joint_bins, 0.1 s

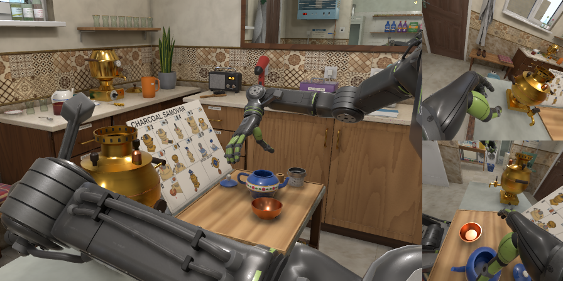R joints 44 47 -26 54 98 -99 -58, 461 -369 907, -37 26 -89, 50 86 4, 96, tips 15 -33 109, 21 127 110, 4 128 111, -13 128 108, -29 120 89. L joints 44 56 -35 79 105 -48 20, 592 295 1035, 7 -81 -58, -100 -9 0, 24, tips 15 -20 124, 15 -74 125, 7 -44 74, -10 -40 66, -22 -39 59. Torso joints 462. Base. Camera 250 688 1279, 30 -91 -28, -95 -32 0

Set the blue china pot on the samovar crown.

130 127 125 119 124 123 112 255 128 128 128 128 128 128 128 128 128 128 128 128 128 128 128 128 128 128 128 128 128 128 65 128 128 128 128 128 128 128 128 128 128 128 128 128 128 128 128 128 128 128
